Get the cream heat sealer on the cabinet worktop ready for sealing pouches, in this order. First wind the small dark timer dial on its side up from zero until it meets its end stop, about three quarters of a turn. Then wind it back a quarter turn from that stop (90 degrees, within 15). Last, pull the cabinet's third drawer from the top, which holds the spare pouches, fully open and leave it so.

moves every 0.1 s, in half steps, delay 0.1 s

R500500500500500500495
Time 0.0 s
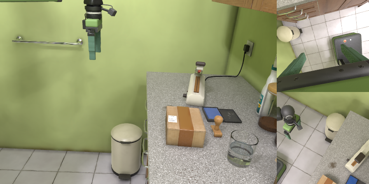C524 R453568491500600500498500400110e435501474

R518500502496500495500
R545498507491498488492
R586496514484496480500
R619490518479494471492
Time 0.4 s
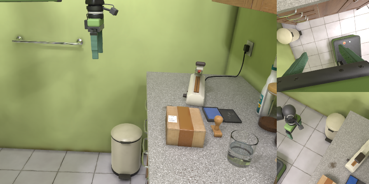C524 R461567492507600494499494400090e437501477

R642484521474494465500
R651476524471494462492
R654466525470494460500
R652458526469494460492
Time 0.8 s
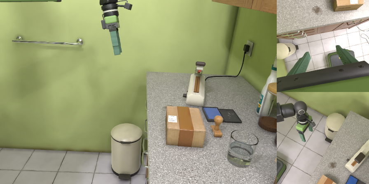C524 R484564496526595481500480402081e449501491

R648450527469494460500
R645444530469494462492
R642436534469494462500
R639430537469494462492
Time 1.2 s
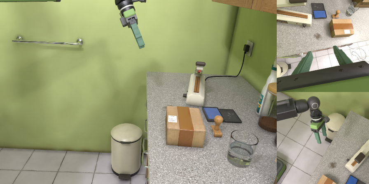C524 R508556500546582465497462407065e461501506

R633422539467494461500
R630416542467494461492
R625410546467494461500
R621406547467494461495
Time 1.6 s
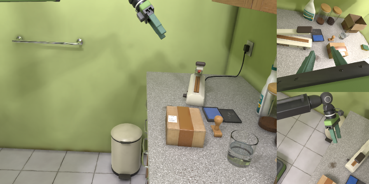C524 R533541508564560452489445417044e472501521

R606410547471496466500
R585420541475496471500
R555442529482498479500
R529466515
